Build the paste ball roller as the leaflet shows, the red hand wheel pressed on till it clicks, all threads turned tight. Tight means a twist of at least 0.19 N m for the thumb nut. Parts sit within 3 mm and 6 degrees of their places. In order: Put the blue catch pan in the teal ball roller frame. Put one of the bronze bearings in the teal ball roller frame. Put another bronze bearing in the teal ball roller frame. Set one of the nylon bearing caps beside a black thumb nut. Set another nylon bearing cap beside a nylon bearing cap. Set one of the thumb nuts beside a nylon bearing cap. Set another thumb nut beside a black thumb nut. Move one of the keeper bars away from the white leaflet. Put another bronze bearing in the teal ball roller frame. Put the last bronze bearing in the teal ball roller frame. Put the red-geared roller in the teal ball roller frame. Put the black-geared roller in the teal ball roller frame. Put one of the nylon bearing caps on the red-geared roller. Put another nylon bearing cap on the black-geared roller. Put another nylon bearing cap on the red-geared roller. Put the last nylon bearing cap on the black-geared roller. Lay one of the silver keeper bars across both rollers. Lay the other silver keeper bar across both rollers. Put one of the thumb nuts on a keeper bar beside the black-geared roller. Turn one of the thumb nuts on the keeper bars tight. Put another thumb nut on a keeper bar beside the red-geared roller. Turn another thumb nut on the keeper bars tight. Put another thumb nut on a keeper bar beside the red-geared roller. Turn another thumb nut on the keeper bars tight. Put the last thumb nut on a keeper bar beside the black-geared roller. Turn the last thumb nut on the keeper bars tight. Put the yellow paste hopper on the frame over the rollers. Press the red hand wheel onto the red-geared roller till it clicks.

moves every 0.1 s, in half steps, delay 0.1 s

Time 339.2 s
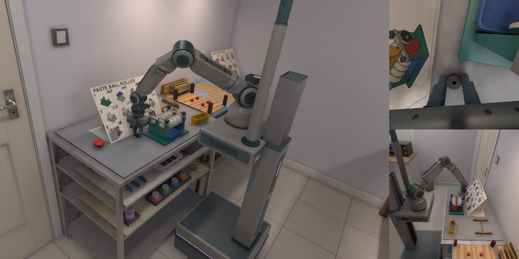C528 R446695569500600501594500467024e498569546

R500464500
R501466501
R500478500
R500492500
hold
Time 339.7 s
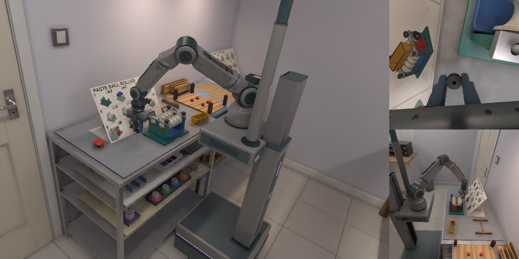C528 R446688569500600501594500467024e501565546

hold
R500486500500484500500
R500470500499464499500
R500448500499442499500
R501436501500426500500
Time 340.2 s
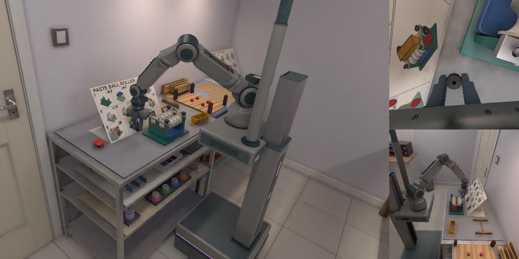C528 R446684569500600500599500483024e502562547

R501428501500414500500
R501428499500412500500
R501432501500412500500
R503438503499412499500
R504448504499410499500
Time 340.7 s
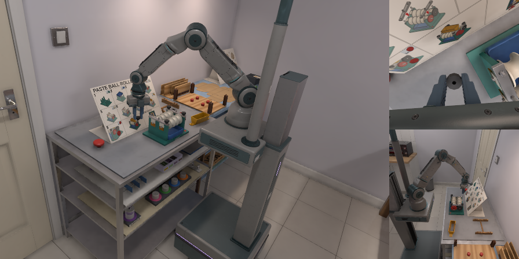C528 R446666569500600500583500556024e510550554

R507460507500410500500
R512472508500412500500
R514482508500412500500
R517492511500412500500
R517498511500410500500
